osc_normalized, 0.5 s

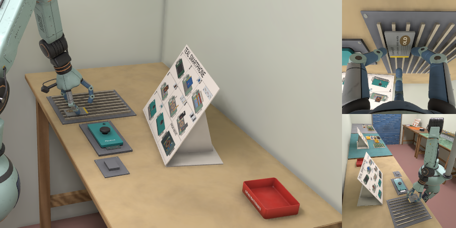R 339 322 43, 37 1 -93, 46 87 19, 62, tips 0 -39 147, 34 19 147, -34 20 147. Base. Camera -189 -1517 907, 40 82 -42, 91 -41 7

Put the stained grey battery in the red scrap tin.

[0.003, 0.000, -0.043, 0.000, 0.000, 0.000, 0.56, 0.000, 0.065, -0.002, -0.059, -0.031, -0.002, 0.061, -0.038, -0.002, 0.000, 0.000, 0.000]
